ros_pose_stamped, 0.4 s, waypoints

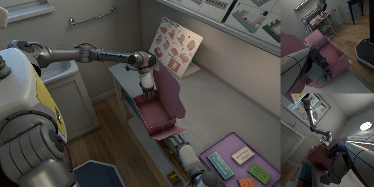R 506 -263 875, 16 68 -72, 16 70 70, 64, tips 12 11 134, 25 91 135, 7 91 135, -12 91 131. L 579 102 856, 0 0 -100, 22 97 0, 3, tips 16 -35 134, 24 -55 135, 6 -54 134, -11 -53 131. Base. Camera 212 -545 1637, 32 63 -71, 86 -51 -7
right_pose: {position: {x: 0.5057, y: -0.2632, z: 0.8747}, orientation: {x: 0.106, y: 0.920, z: 0.374, w: 0.043}}
right_gripper: {position: 0.0640}
right_thumb: {thumb_x: 0.0121, thumb_y: 0.0109, thumb_z: 0.1339}
right_index: {index_x: 0.0246, index_y: 0.0911, index_z: 0.1351}
right_middle: {middle_x: 0.0068, middle_y: 0.0912, middle_z: 0.1351}
right_ring: {ring_x: -0.0115, ring_y: 0.0911, ring_z: 0.1313}
left_pose: {position: {x: 0.5785, y: 0.1017, z: 0.8560}, orientation: {x: -0.112, y: -0.994, z: -0.001, w: 0.002}}
left_gripper: {position: 0.0034}
left_thumb: {thumb_x: 0.0160, thumb_y: -0.0350, thumb_z: 0.1337}
left_index: {index_x: 0.0241, index_y: -0.0549, index_z: 0.1352}
left_middle: {middle_x: 0.0056, middle_y: -0.0544, middle_z: 0.1342}
left_ring: {ring_x: -0.0115, ring_y: -0.0534, ring_z: 0.1310}
base: {forward: 0.0000, left: 0.0000, turn_left: 0.000}

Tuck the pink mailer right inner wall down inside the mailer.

right_pose: {position: {x: 0.5084, y: -0.2463, z: 0.8795}, orientation: {x: 0.104, y: 0.915, z: 0.387, w: 0.047}}
right_gripper: {position: 0.0648}
right_thumb: {thumb_x: 0.0119, thumb_y: 0.0105, thumb_z: 0.1338}
right_index: {index_x: 0.0245, index_y: 0.0913, index_z: 0.1351}
right_middle: {middle_x: 0.0068, middle_y: 0.0910, middle_z: 0.1351}
right_ring: {ring_x: -0.0115, ring_y: 0.0914, ring_z: 0.1313}
left_pose: {position: {x: 0.5785, y: 0.1015, z: 0.8561}, orientation: {x: -0.112, y: -0.994, z: 0.000, w: 0.002}}
left_gripper: {position: 0.0000}
left_thumb: {thumb_x: 0.0170, thumb_y: -0.0725, thumb_z: 0.1157}
left_index: {index_x: 0.0199, index_y: -0.0341, index_z: 0.1245}
left_middle: {middle_x: 0.0060, middle_y: -0.0458, middle_z: 0.1292}
left_ring: {ring_x: -0.0109, ring_y: -0.0461, ring_z: 0.1282}
base: {forward: 0.0000, left: 0.0001, turn_left: 0.000}
